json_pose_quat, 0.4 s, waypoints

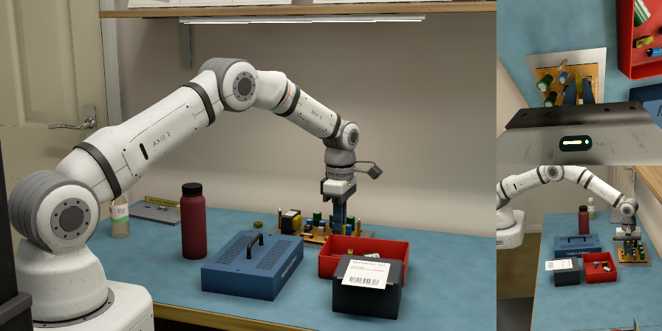R 696 -313 45, 1 0 -100, -99 10 -1, 10. Base. Camera -681 -627 546, 90 36 -24, 37 -93 -2
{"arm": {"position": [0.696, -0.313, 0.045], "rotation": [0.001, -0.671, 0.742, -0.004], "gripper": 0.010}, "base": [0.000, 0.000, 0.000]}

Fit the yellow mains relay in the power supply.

{"arm": {"position": [0.697, -0.313, 0.038], "gripper": 0.000}}
